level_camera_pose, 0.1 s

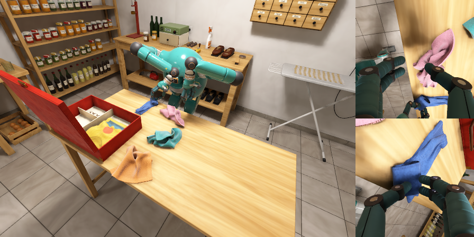R -137 666 1050, -58 79 -19, -76 -61 -23, 12, tips 0 -15 143, 12 15 145, -12 14 145. L 90 575 909, 0 100 1, -65 1 -76, 35, tips 0 27 145, 12 -25 147, -12 -26 147. Base. Camera 714, 3 63 78, 100 -5 0
R466667512442579481424439477012t500500500i500500500m500500500 L523644477500600501435501424035t500500500i500500500m500500500 B500500500

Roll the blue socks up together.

R466667513441579482424439477009t500501500i500498500m500499500
